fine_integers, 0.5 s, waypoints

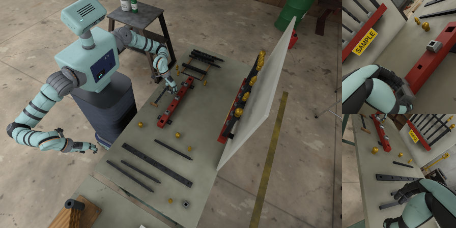R 302 -421 141, 0 0 -100, 82 58 0, 39, tips 12 13 105, 20 65 106, 6 65 105. L 450 175 87, -1 -1 -100, -99 11 1, 25, tips 13 -19 105, 20 -56 105, 5 -57 105. Base. Camera 798 -531 1015, -23 49 -84, 88 48 4
30155,-42133,14057,-14431,-27880,-20,3906,1238,1316,10464,2025,6476,10562,559,6486,10523,44956,17512,8722,20875,-23293,-60,2519,1290,-1883,10460,1982,-5642,10548,541,-5680,10520,0,0,0

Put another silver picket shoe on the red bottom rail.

30146,-42102,14076,-14440,-27883,8,3895,1225,1323,10464,2023,6480,10560,556,6556,10518,50043,24598,6631,22094,-22243,-94,1075,1393,-3269,10096,1883,-4823,10343,511,-5052,10318,-1,-5,0
